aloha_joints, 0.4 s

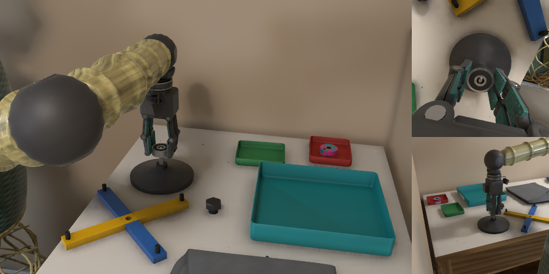R joints 127 49 69 128 114 82 7, 545 -145 89, 0 0 -100, -91 42 0, 42. Torso joints 429. Base. Camera 442 -1163 614, 18 88 -44, 98 -20 1
[2.222, 0.852, 1.203, 2.226, 1.990, 1.437, 0.127, 0.38, 0.429, 0.000, 0.000, 0.000]

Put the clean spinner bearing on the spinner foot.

[2.196, 0.854, 1.190, 2.239, 1.958, 1.416, 0.135, 0.26, 0.428, 0.000, 0.000, 0.000]
